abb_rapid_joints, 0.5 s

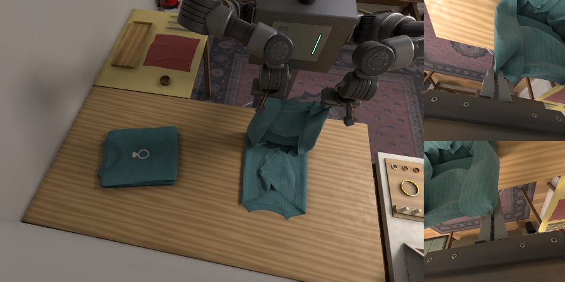R joints 128 14 -107 109 -67 54 7, 383 -92 293, -38 0 -93, 0 -100 0, 4. L joints 130 20 -110 113 -68 54 4, 381 138 293, -37 0 -93, 1 -100 0, 5. Torso joints 687. Base. Camera 960 -161 1016, -44 -11 -89, -19 98 -3
T_ROB_R: MoveAbsJ [127.9,14.1,-107.4,108.9,-67.5,54.3,6.8], vmax, fine, tool0;
T_ROB_R: g_MoveTo 3.6;
T_ROB_L: MoveAbsJ [129.6,20.2,-109.9,113.5,-68.4,53.6,4.1], vmax, fine, tool0;
T_ROB_L: g_MoveTo 5.1;
Set_torso [687.1];
Set_base [0.0,0.0,0.0];

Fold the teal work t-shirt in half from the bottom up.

T_ROB_R: MoveAbsJ [126.7,6.1,-119.9,90.0,-70.5,57.4,-11.9], vmax, fine, tool0;
T_ROB_R: g_MoveTo 0.0;
T_ROB_L: MoveAbsJ [127.2,12.0,-121.3,93.7,-72.2,56.0,-15.3], vmax, fine, tool0;
T_ROB_L: g_MoveTo 6.7;
Set_base [-0.1,0.0,0.0];
